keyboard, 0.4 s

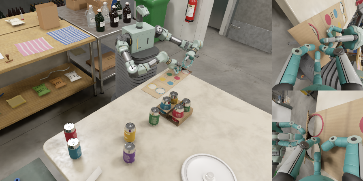R 444 1078 1663, 74 65 17, -63 76 -16, 10, tips 0 1 146, 16 10 108, -17 9 109. L 491 1057 1704, -51 63 -59, -42 -77 -47, 14, tips 0 13 147, 14 -9 148, -13 -8 148. Base. Camera 2012, 3 63 78, 100 -5 0

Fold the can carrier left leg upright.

R> z11 L> d27 r3 w30 k8 j7 x1 index -3 3 -1 middle 2 2 -2
